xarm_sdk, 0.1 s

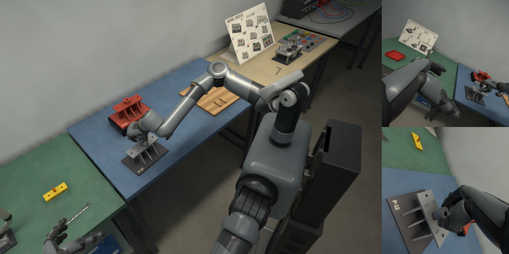R 634 13 115, 6 -31 -95, 98 18 1, 27, tips 17 25 123, 25 69 125, 6 68 125, -14 42 56. L 459 484 307, 12 -85 -50, -98 -19 9, 96, tips 17 13 122, 29 -106 123, 6 -107 125, -18 -107 121. Base. Camera 49 585 954, 34 -62 -70, -90 -44 -4
right.set_servo_cartesian([633.8, 12.8, 114.7, 179.6, 18.6, 100.4])
right.set_gripper_position(243)
right.move_thumb(16.8, 24.6, 123.3)
right.move_index(25.5, 68.7, 124.8)
right.move_middle(5.6, 68.4, 124.6)
right.move_ring(-13.5, 42.2, 56.5)
left.set_servo_cartesian([459.3, 483.6, 306.7, 169.6, -59.1, -69.9])
left.set_gripper_position(850)
left.move_thumb(16.9, 12.7, 122.0)
left.move_index(29.1, -106.0, 123.5)
left.move_middle(5.6, -106.9, 124.6)
left.move_ring(-18.0, -107.0, 121.0)
base.move(0.0, 0.0, 0.0)

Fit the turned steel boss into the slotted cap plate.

right.set_servo_cartesian([633.8, 12.1, 113.4, 179.5, 18.1, 99.3])
right.set_gripper_position(115)
right.move_thumb(21.7, 63.1, 106.4)
right.move_index(23.5, 46.9, 117.6)
right.move_middle(5.6, 47.4, 115.6)
right.move_ring(-13.4, 42.3, 56.4)
left.set_servo_cartesian([459.0, 483.7, 306.8, 169.6, -59.1, -69.9])
